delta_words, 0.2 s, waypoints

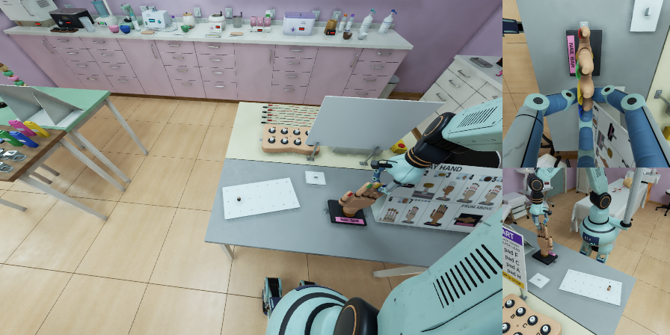R 456 511 293, 0 100 2, 59 -2 80, 11, tips 0 -14 146, 13 6 145, -11 6 145. Base. Camera 763, 0 81 59, 100 0 0

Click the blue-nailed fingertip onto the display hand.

R left 1 down 7 tipaway 0 close 11t500514493i482489489m517490490 B500500500
